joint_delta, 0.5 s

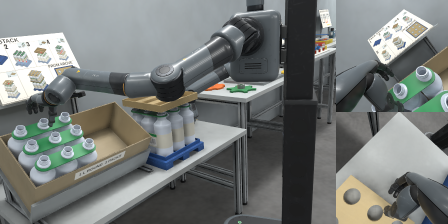R joints 14 57 -39 78 55 -57 -142, 519 -503 71, 66 -26 -71, -66 26 -71, 32, tips 17 23 124, 26 71 125, 6 71 125, -13 40 67. L joints 40 55 -24 65 91 -34 -33, 772 401 374, 46 -18 -87, -81 32 -50, 69, tips 17 -4 123, 27 -90 125, 6 -89 124, -16 -90 121. Torso joints 659. Base. Camera -70 1255 669, 36 -89 -28, -93 -35 -9

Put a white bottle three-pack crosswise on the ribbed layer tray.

R499501501501500500500499t500500500i500500500m500500500r500500499 L570399513323535491353487t500493500i499506500m500505500r500505500 B500500500
